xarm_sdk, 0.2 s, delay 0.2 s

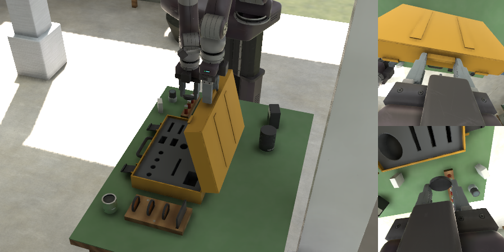R 306 104 137, 0 -1 -100, 33 -94 1, 44. L 454 312 319, 1 -1 -100, 93 37 0, 60. Base. Camera 1405 1031 1177, -59 -50 -64, -65 76 0
right.set_servo_cartesian([306.1, 104.0, 137.1, 179.7, 0.3, 19.3])
right.set_gripper_position(399)
left.set_servo_cartesian([453.6, 312.0, 319.2, 179.9, 0.5, 111.6])
left.set_gripper_position(542)
base.move(0.0, 0.0, 0.0)

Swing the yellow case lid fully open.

right.set_servo_cartesian([305.7, 104.6, 137.1, 179.6, 0.3, 19.3])
right.set_gripper_position(336)
left.set_servo_cartesian([425.1, 384.0, 314.7, 179.9, 0.1, 111.6])
left.set_gripper_position(451)
base.move(-0.1, 0.1, 0.0)
